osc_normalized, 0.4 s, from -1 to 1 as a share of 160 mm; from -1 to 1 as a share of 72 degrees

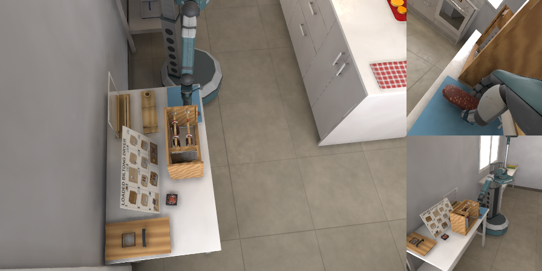R 280 -694 812, 3 0 -100, 25 -97 0, 34, tips 16 21 124, 21 68 125, 4 71 125. Base. Camera 647 -1460 2426, -13 38 -92, 93 36 1

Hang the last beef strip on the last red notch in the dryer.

[-0.002, 0.002, 0.267, 0.000, 0.000, 0.000, 0.61, 0.000, 0.000, 0.000, 0.000, 0.000, 0.000, 0.000, 0.000, 0.000, 0.000, 0.000, 0.000]
